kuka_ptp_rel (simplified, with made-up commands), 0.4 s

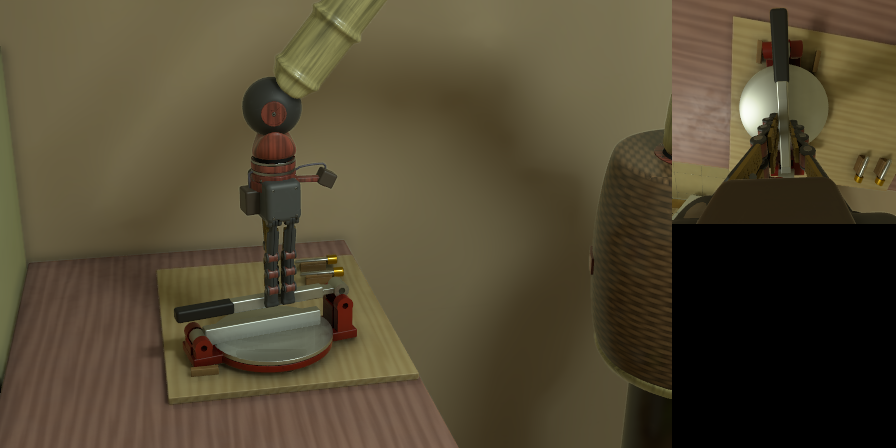R joints -19 43 26 73 0 38 -16, 667 222 106, 0 0 -100, 57 -83 0, 17. Torso joints 406. Camera 308 1539 734, 19 -91 -36, -98 -20 0

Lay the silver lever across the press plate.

PTP_REL {A1 0.00, A2 1.39, A3 0.25, A4 -0.78, A5 -0.04, A6 -0.76, A7 0.04}
GRIP(0.2)
